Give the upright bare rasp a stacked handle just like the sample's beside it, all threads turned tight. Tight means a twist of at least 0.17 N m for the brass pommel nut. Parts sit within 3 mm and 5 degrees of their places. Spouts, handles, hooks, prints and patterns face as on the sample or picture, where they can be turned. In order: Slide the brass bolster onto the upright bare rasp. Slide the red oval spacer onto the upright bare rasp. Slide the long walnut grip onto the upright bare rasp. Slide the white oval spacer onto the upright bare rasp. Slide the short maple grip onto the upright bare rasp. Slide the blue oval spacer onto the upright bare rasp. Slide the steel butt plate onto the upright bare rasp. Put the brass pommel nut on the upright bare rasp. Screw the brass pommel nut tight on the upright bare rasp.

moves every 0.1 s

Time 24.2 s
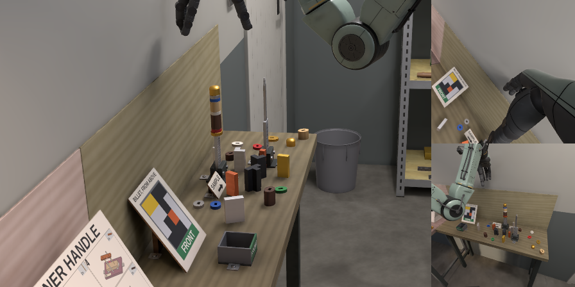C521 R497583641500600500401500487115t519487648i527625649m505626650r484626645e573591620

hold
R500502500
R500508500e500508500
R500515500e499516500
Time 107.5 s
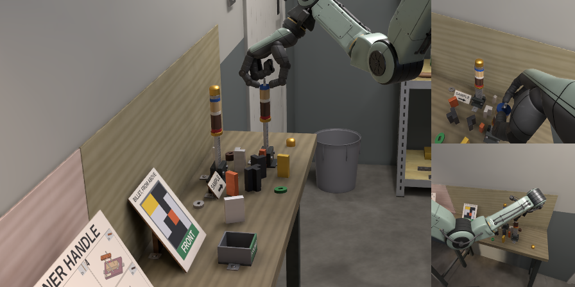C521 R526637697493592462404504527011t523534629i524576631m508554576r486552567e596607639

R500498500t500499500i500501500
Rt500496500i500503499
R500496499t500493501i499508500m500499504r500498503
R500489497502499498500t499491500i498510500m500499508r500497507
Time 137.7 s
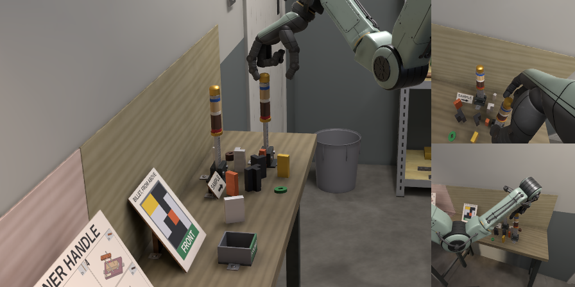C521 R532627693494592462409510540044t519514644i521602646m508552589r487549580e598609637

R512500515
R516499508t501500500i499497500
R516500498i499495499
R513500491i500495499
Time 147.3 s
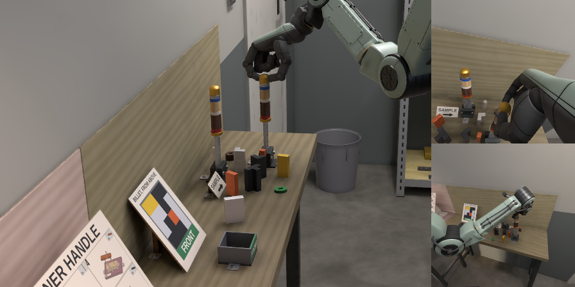C521 R525633696478593469417499556009t520536629i524574632m508554576r487551568e600612629

hold
hold
R500500501500504499500
R501500501500509499500
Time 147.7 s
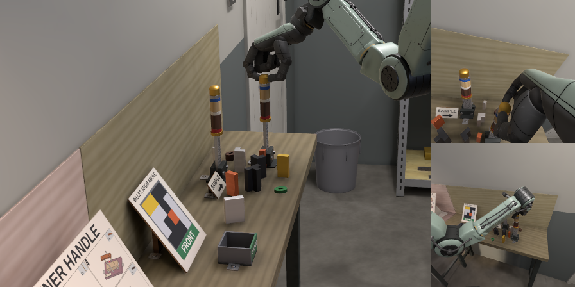C521 R525633697478593470418499557009t520536629i524574632m508554576r487551568e601613628

R501500500500513499500t506517492i504481489r500501499
R501500500500515499500
R500500500500512499500i503480488
R500499500500508500500
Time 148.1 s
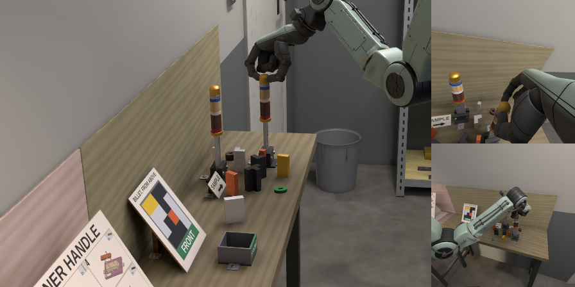C521 R525633697473593474430499572008t520536628i526574632m508554576r487552567e602615623

R500499500500505500500
hold
hold
R501500500499505499500
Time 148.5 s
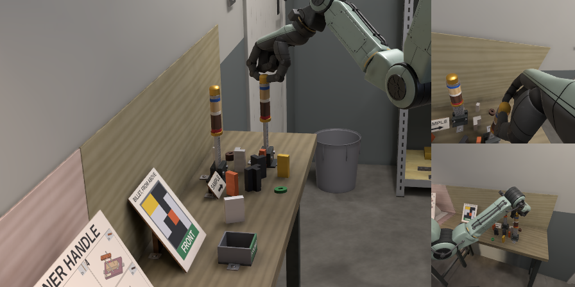C521 R525633697472593476433499574009t520536629i524574632m508554576r487552567e602616622

R501500500499509499500
R501500500500512499500
R501500500500515500500
R501500500500513500500
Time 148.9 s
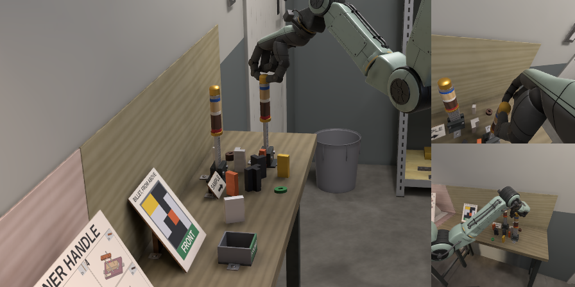C521 R525633697468593480446499584009t520536629i524574632m508554576r487552567e603617617

R501500500499509499500
R501500500499505499500
Rt508517493
hold
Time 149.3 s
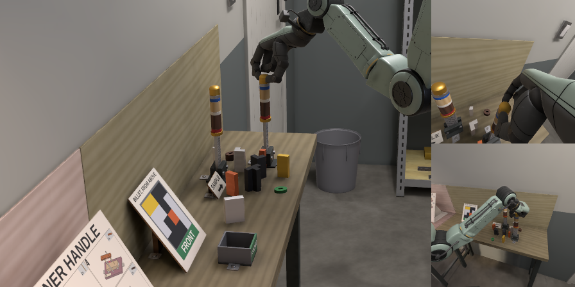C521 R525633697467593482453500588009t519536629i525574632m508554576r487552567e604617616

hold
R501500500500505500500
R501500500500509500500
R501500500500513499500
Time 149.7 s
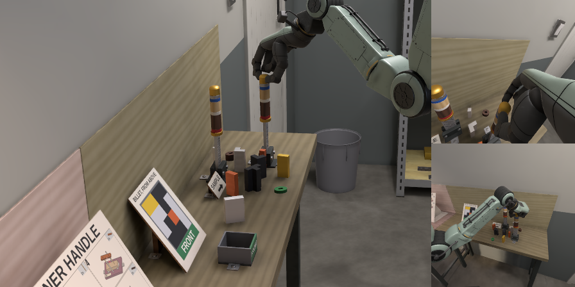C521 R525633697465593485458499591009t520536629i525574632m508554576r487552567e604618614

R501500500500515499500
R501500500499513500500t509517492
R501500500499509500500
R501500500500505500500
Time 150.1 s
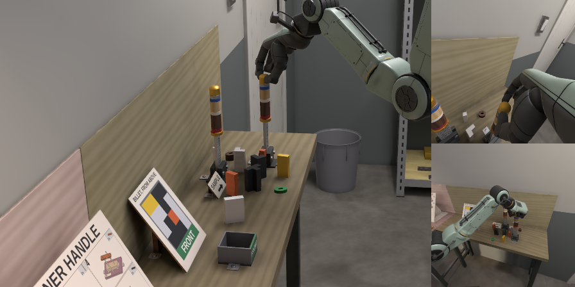C521 R525633697463593491474499597009t520536629i525574632m508554576r487552567e604618612

R501500500500503499500
hold
hold
R501500500499505500500
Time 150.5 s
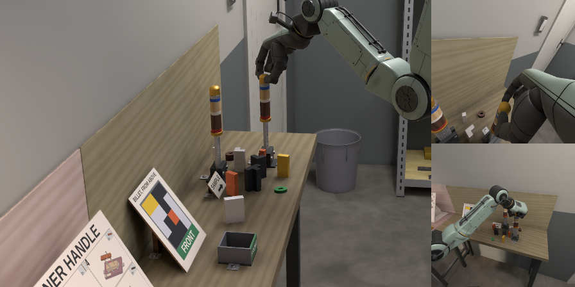C521 R525633697464593491476499597009t520536629i525574632m508554576r487552567e604618611

R501500500499509500500
R501500499500513500500t510517493i503480487
R501500499500516500500
R501500500499514499500
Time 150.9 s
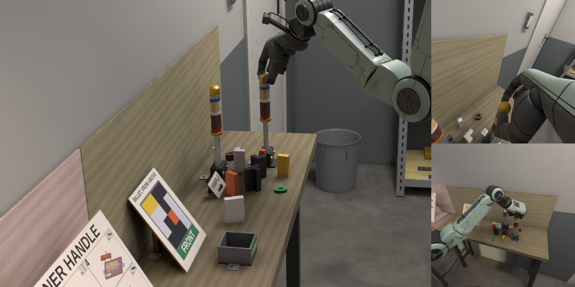C521 R525633697462593498494499600009t520536628i526574632m508554576r487552567e604619609

R501500500499510499500
hold
Rt511517493
hold
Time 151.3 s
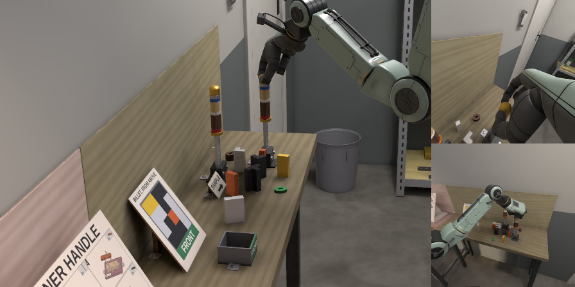C521 R525633697463593500499500600008t525536629i526573631m508554576r487552567e603619609

R502499499500501500500
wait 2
Rt503513495i501485491
R503498499t501504499i500495498
R503498499t500499500i501500500
